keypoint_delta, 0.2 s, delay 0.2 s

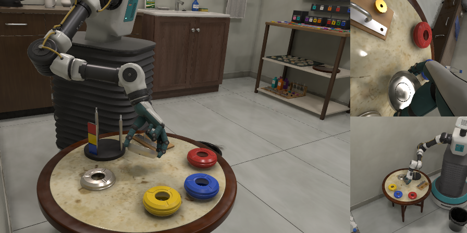R -69 445 816, -23 81 -54, 92 36 14, 90, tips 15 -6 124, 24 100 125, 6 100 125, -10 43 55, -22 42 51. Base. Camera 1030, 2 38 93, 100 -6 0

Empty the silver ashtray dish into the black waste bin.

R492496466522552567506512549t501524502i499486502m500489500r500499500l501500501 B500500500
